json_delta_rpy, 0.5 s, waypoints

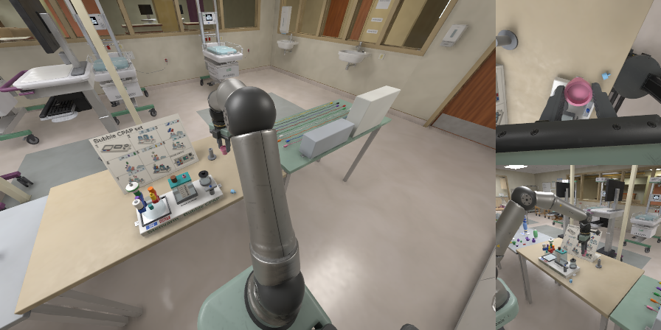R 588 -124 223, 0 -1 -100, -92 -38 0, 38. Base. Camera 2 107 706, 61 -38 -69, -52 -85 0

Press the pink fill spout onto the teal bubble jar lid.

{"arm": {"position": {"x": -7.2, "y": 122.9, "z": 6.8}, "rotation": {"roll": 0.5, "pitch": 0.2, "yaw": -12.5}, "grip": 0.26}}
